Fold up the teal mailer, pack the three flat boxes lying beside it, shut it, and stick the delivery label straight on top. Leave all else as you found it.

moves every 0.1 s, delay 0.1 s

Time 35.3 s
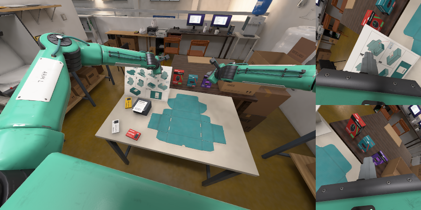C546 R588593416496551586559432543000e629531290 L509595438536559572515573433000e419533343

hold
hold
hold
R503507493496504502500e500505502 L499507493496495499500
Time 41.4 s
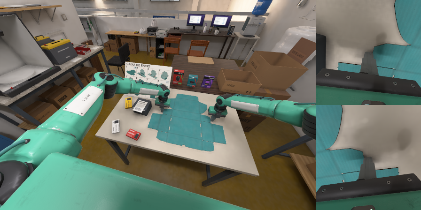C546 R606667370501600500597499476000e630564293 L511666393499600500597501477000e440570348

L506491497499501494500
L505489497498501489500
L506488497496500484500
L506488497495500481500
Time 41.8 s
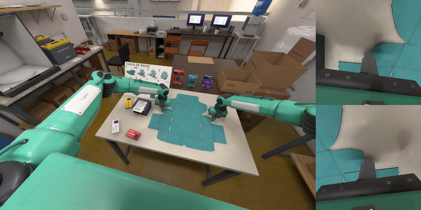C546 R606667370501600500597499476000e630564293 L511664392505600499597495477000e437568348

L508487496495500480500
L511486496496500480500
L517486494496500484500
L523486493497500488500e501507499
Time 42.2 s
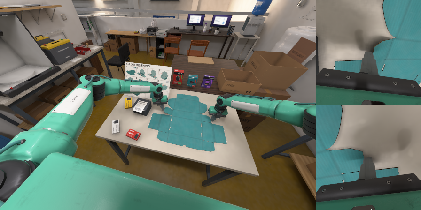C546 R607667370501600500597499476000e630564293 L514658392533594492591466478000e423573346

L528489491e513502502
L531494491500501499500e524500504
L527495493501500504500
L524497494502500507500
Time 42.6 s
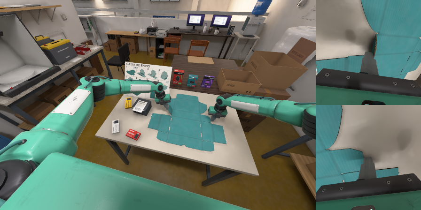C546 R606667370501600500597499476000e630564293 L523654389539591490589459478000e427573346

L523501494502500508500
L523505493502500507500
L522509493502500505500
L520513494501500503500
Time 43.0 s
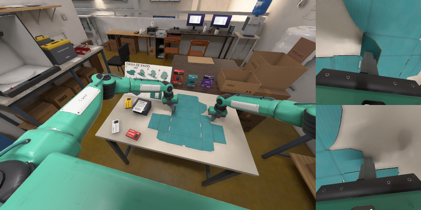C546 R606667370500600500597500476000e629564293 L534656387529596493593470478000e443571348

L516517495e526511497
L513520495
L507517497
L503514498
